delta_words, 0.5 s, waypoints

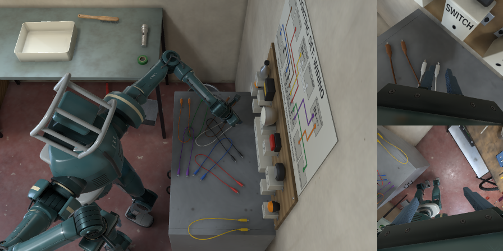R -254 1081 264, 0 100 0, -47 0 -88, 110. L 224 1469 940, 51 82 26, 48 -2 -88, 28. Base. Camera 2421, -1 85 52, 100 1 0

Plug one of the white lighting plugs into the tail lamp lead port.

R right 0 L right 3 down 40 away 6 ccw 1 B500500500
